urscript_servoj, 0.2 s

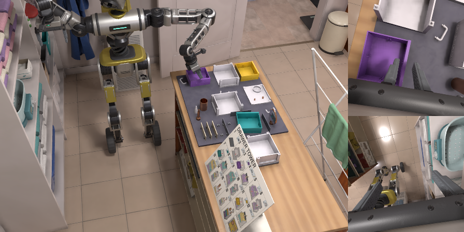R joints 2 137 25 93 -39 106 -159, 322 -336 457, 0 0 -100, 0 -100 0, 110. L joints 79 85 -93 128 63 -98 135, 310 423 98, -1 42 -91, 100 2 0, 30. Torso joints 457. Base. Camera 1946 -61 1547, -67 13 -73, 20 98 -1
servoj([0.0270, 2.3879, 0.4285, 1.6229, -0.6877, 1.8445, -2.7838]) # right
rq_move(0) # right
servoj([1.3839, 1.4896, -1.6228, 2.2377, 1.1033, -1.7026, 2.3611]) # left
rq_move(186) # left
set_torso([0.457])
set_base([0.000, 0.000, 0.0000])

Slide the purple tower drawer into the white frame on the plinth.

servoj([1.3518, 1.4786, -1.6418, 2.2244, 1.0723, -1.6669, 2.3769]) # left
